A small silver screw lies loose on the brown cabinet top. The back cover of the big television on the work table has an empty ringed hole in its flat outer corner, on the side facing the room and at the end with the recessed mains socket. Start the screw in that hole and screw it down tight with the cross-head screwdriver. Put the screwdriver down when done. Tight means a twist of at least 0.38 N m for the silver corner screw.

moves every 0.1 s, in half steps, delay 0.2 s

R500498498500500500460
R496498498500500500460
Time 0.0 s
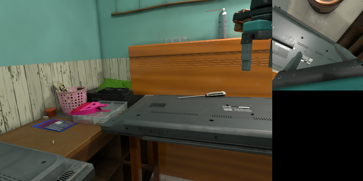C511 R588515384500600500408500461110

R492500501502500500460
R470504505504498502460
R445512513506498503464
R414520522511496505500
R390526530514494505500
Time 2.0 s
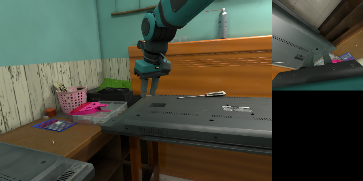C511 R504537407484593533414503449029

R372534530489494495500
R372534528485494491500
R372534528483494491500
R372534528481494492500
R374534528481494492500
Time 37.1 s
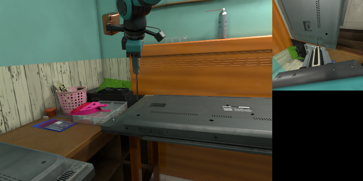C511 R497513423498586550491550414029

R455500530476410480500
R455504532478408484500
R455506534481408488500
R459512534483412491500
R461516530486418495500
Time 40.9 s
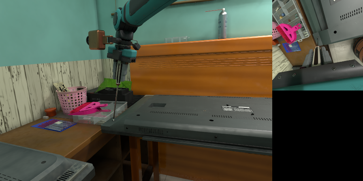C511 R479525438480597510586523454029

R498498496
R498498502
R498498504
R498498504
R502498500
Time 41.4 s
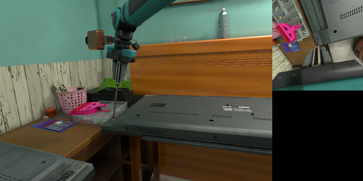C511 R478525437480597510586522454029

R508498495
R512498495500498500500
R510498497502492498500
R506498501502484496500
R502498504504478496500
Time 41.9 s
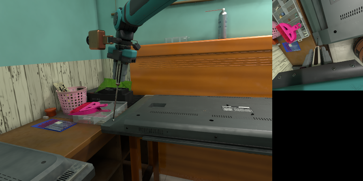C511 R479525437479597510586523454029

R498498504504480496500
R496498502504488496500
R494498497500504498500
R497500494498518500500
R501500494496526502500
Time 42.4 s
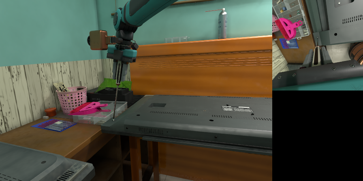C511 R478525438480598509591522466029

R505500493496524504500
R504502498498508502500
R502502500502490500500
R500502502502484498500
hold
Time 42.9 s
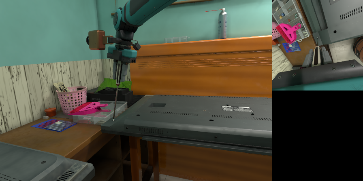C511 R479525437479597510586523454029

hold
hold
R494500501497500494500
R484498505495500490500
R475498510492500483500
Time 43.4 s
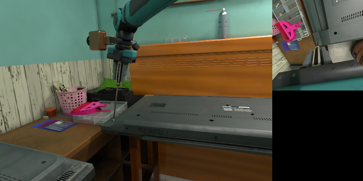C511 R479525438479597509589523460029

R467498513492500481500
R465498513492500479500
R467500513492500481500
R473502511493500485500
R479504508495504488500
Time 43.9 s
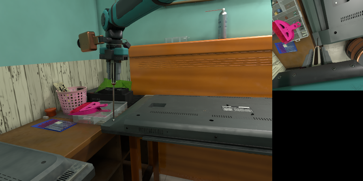C511 R473524440491600504591510459029

R486504505497524492500
R494504503498550498500
R500504500500584500500
R502504498500608502500
R502504498502624500500
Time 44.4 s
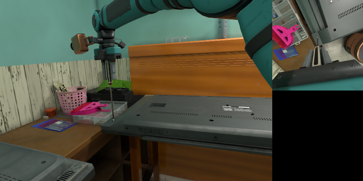C511 R469524442501600500585499448029

R500504498500628500500
R500504498500630500500
R502504498500630500500
R502504498500632500500
R502504498500632500500
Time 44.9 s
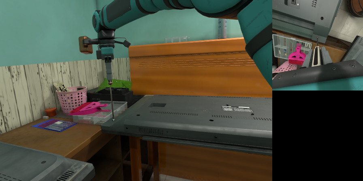C511 R469524442500600500505500400029

R502502498500632500500
R502502498500630500500
R500502498500630500500
R500502498500630500500
R500502498500632500500
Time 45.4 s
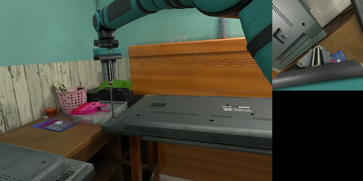C511 R469524442500600500420500440029

R500502498500632500500
R502502498498632500500
R500502498498630500500
R500502498498630500500
R500502496500630500500
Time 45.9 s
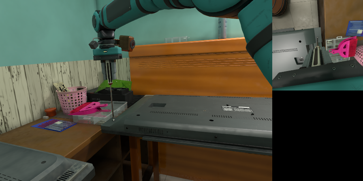C511 R469524442500600501403500524029

R500502498500632502500
R502502498500632502500
R502502498500632502500
R502502498500630500500
R500502498500630500500
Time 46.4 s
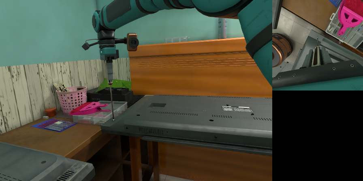C511 R469524442500600500466500594029

R500502500500628500500
R502502500500612502500
R502502498500588502500
R502502498500554502500
R500502498500528500500
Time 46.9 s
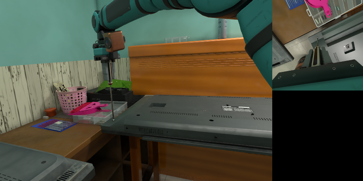C511 R469524442501600500561499579028

hold
hold
hold
R502502498500502502510
R502502498500502502509
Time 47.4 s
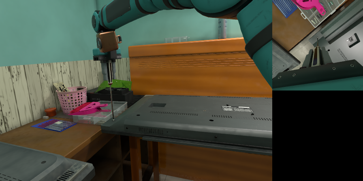C511 R469524442501600500574499568028

hold
hold
R502502498500498500500
R502504498500488500500
R502506498500472500500
R500506500500454500500
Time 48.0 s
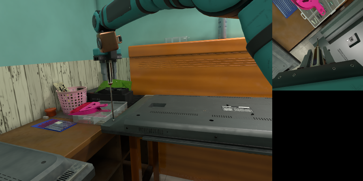C511 R469524442500600500574500567037

R500506500500436500500
R500506500498412500500
R502506498500390500500
R502506498500376500500
R500506498500372500500
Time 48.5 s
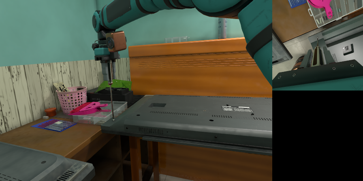C511 R469524442500600500551500586037

R500506498500370500500
R500506500500370500500
R502506498502368500500
R502506500502370500500
R502506498502370500500
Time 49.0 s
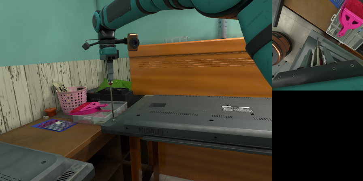C511 R469524442500600500452500588037

R500506498500370500500
R500506498500370500500
R500506500500370500500
R502506500500370500500
R502506498500370502500
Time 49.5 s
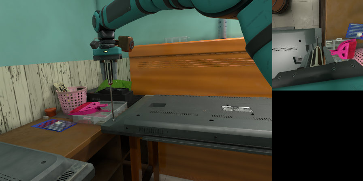C511 R469524442500600500402500518037

R502506498500370502500
R502506498500370502500
R500506498500370500500
R500506498500370500500
R500506500500370500500
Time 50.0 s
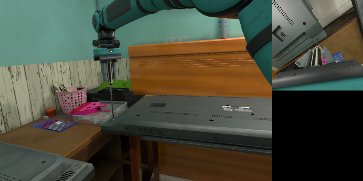C511 R469524442500600500431500428037

R502506500500370500500
R502506498498370500500
R502506498498370500500
R502506498498370500500
R502506498498370500500
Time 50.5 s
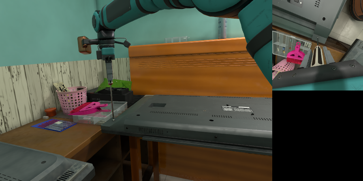C511 R469524442500600501531501405037

R502506498498370500500
R500506498498374500500
R500506500500390500500
R500506500500412500463
R502506498500446500500
